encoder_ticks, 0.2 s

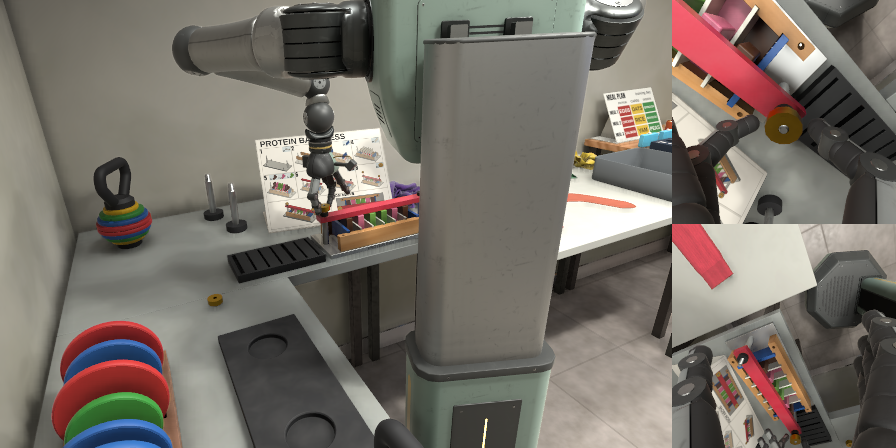R joints 121 39 -122 128 -67 12 -5, 420 -182 260, 0 0 -100, -100 -2 0, 126, tips 0 -76 145, 23 74 147, 0 74 147, -23 74 147. L joints 91 49 -111 122 -73 -10 129, 412 226 130, 0 0 -100, -85 53 0, 43, tips 0 31 145, 23 -100 131, 0 -30 146, -23 -100 131. Torso joints 904. Base. Camera -701 268 548, 92 -6 -39, -8 -100 -4
3426,2489,664,3509,1288,2180,1986,126,0,-76,145,23,74,147,0,74,147,-23,74,147,3078,2606,791,3435,1222,1930,3521,43,0,31,145,23,-100,131,0,-30,146,-23,-100,131,904,0,0,2048

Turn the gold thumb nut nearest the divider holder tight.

3424,2488,663,3509,1289,2177,1986,126,0,-75,145,23,74,147,0,73,147,-23,73,147,3056,2610,817,3432,1207,1925,3811,31,0,24,145,23,-102,129,0,-23,146,-23,-103,130,905,0,0,2048
